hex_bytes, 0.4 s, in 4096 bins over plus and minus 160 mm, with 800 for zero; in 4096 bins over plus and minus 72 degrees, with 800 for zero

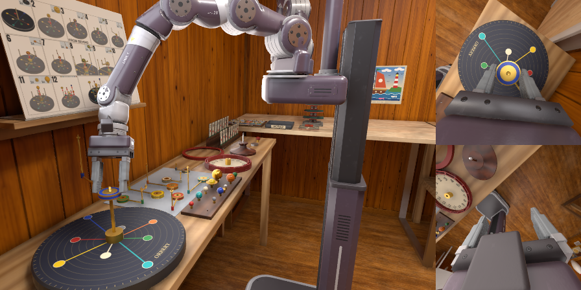R 308 129 1469, 0 100 0, 75 0 67, 94. L -256 258 605, 1 91 -41, -100 0 -4, 50. Base. Camera 426, 0 24 97, 100 0 0

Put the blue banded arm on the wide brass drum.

8018018008008008000006AC7FFAFE80080080093F800800800
